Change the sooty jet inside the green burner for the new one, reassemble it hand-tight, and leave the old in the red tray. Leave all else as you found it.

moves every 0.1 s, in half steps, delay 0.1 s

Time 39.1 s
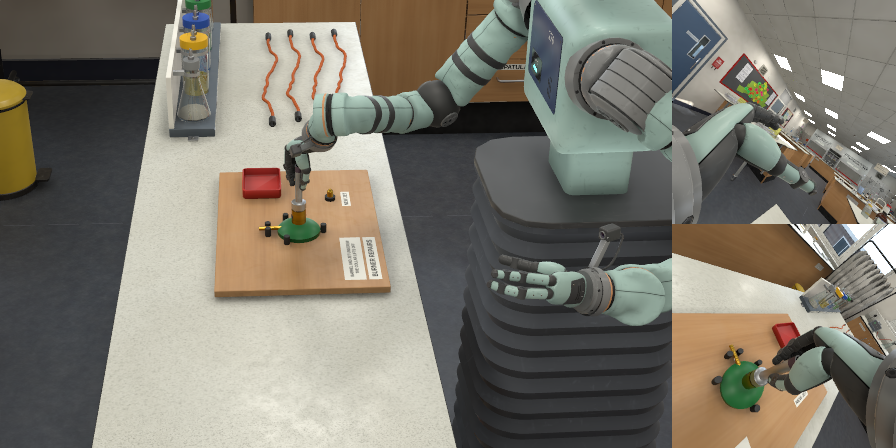C530 R488752724500600500447500585010t513527604i520549606m505551605e555723753 L558695561405489530525530592081t513510603i518411604m503411605e668706604

Rt500503501m500501500
R500496500500488500500t500503499i499497499m500499499
R500496500500462500500t501507498i499494499m500496498e496486552
R500498502500434500500t501507497m499494498
R501498504500410498500t501508497
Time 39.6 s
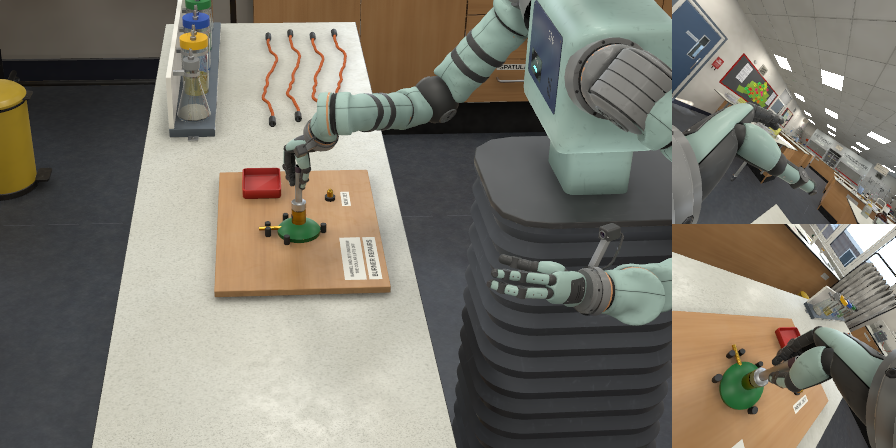C530 R487751724500600500436500577007t513529604i520548605m506550605e554722759 L558695560405489530525530592081t513510603i518411604m503411605e668706604

R501498504500396498500t500509497i499495498m500495498
R503498503498392499500t500510497i498495498
R503498503498392499500t499511496i498494498m500495498
R500498502500392498500m500495497
R500498502500392498500
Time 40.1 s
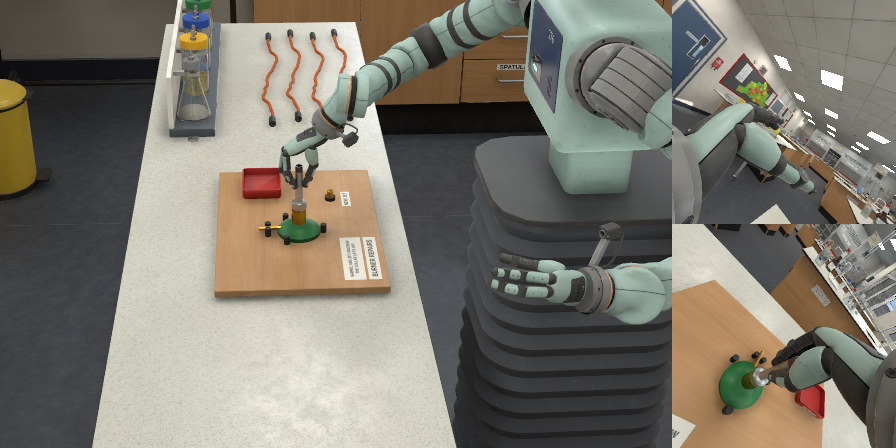C530 R488752724500600501402500482005t514530604i520547605m505549605e552700792 L558695561405489530525530592081t513510603i518411604m503411605e668706604

R501498504498394499500m500494497
R499498504498396499500
R497498505500398498500
R497498505500400498500
R499498502498396499500t498509496
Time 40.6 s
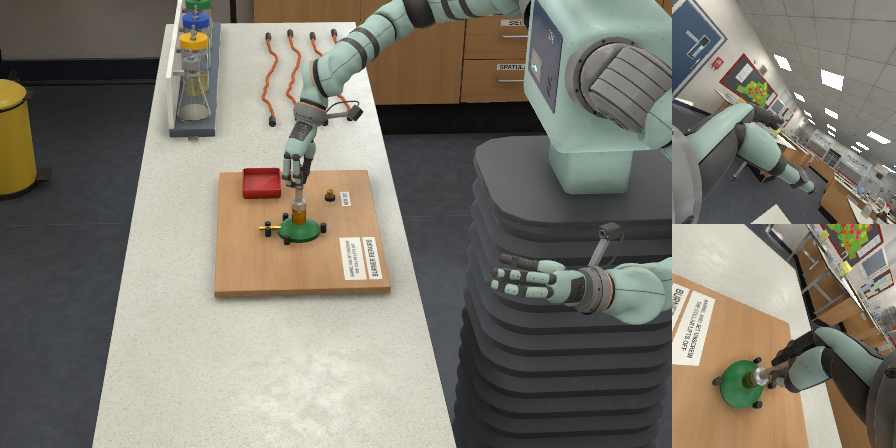C530 R488752725500600502462502407006t514530604i520547606m505549605e545687793 L558695561405489530525530592081t513510603i518411604m503411605e668706604

R498498500498392499500
R498498500498390499500
R498496500500390498500
R498496499500392500500
R498496499500392500500
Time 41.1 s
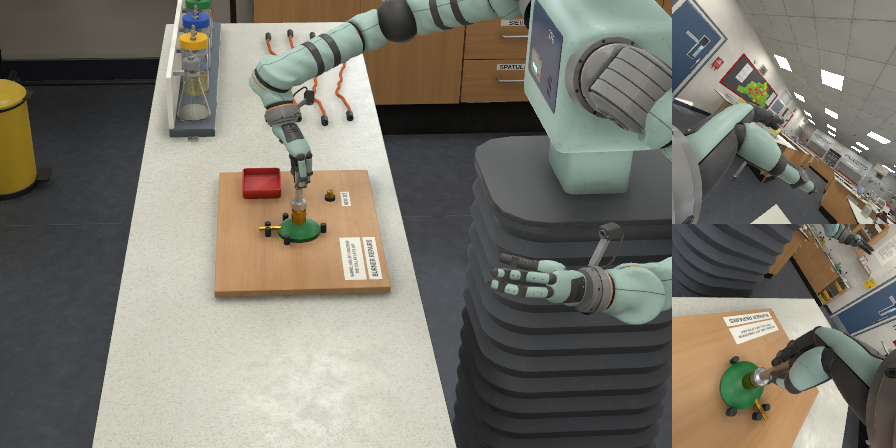C530 R488752725500600500560500420006t513530603i520547605m505549605e532689772 L558695561405489530525530592081t513510603i518411604m503411605e668706604

R500496498502390500500
R500496498502390501500
R500496498502392501500
R500496498502396500500e490486445
R500496500502412500500
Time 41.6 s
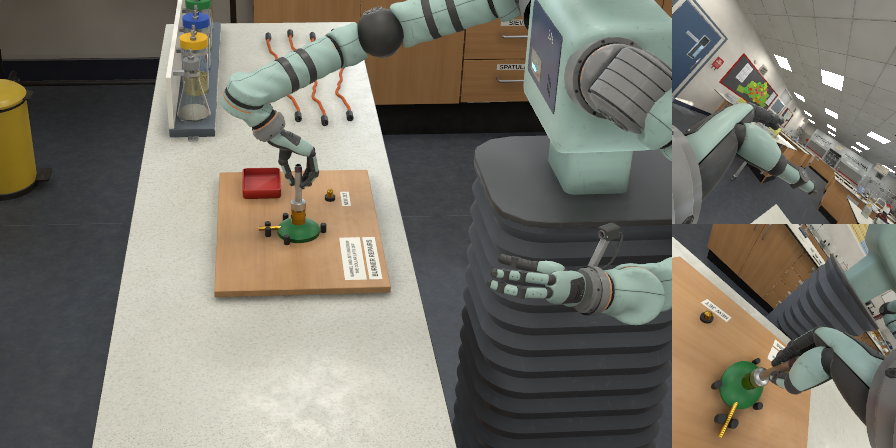C530 R487752725500600499600501510006t513529603i520547605m505549605e525686750 L558695561405489530525530592081t513510603i518411604m503411605e668706604

R500496500500436500500t499507498i499497498m500496498
R502496500500468500500t500502500i500499500m500499500
Rt500499500i500501500m500501500
R502496500500498500500t500499500i500501500m500502500
Rt500498500i500502500m500502500
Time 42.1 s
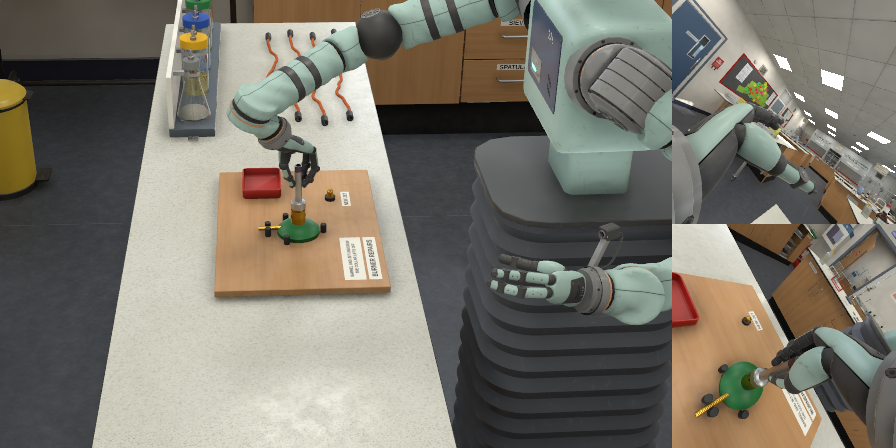C530 R487751725500600500588500547008t513528604i520548606m505550605e525686749 L558695561405489530525530592081t513510603i518411604m503411605e668706604

Rt500498500i500502500m500502500
Rm500502500
Ri499501500
R500498502t500502500
hold
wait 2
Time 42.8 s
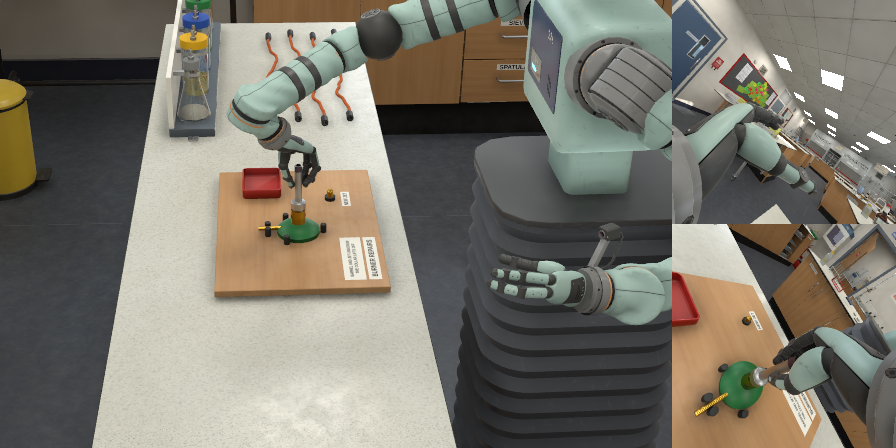C530 R487751724500600499588500547012t513527604i519551606m505553605e525686748 L558695561405489530525530592081t513510603i518411604m503411605e668706604

R502498501500528500500t500498500i500503499m500503500
R502498501500558500500t500495500i500508499m500504500
R501496504500582500500
R501496504500600500500t500496500i501504500m500502500
R501498504500606500500
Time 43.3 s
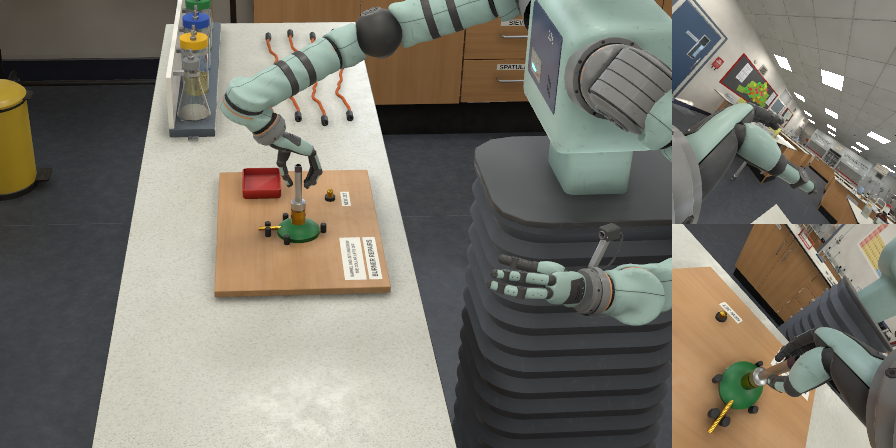C530 R487751724500600500599500489021t513523604i520558605m506557605e525686753 L558695560405489530526530592081t513510603i518411604m503411605e668706604

R501498504498606500500
R503496503499608502500
R503496503500608500500e542504605
R503496503498608500500
R503498503499608502500
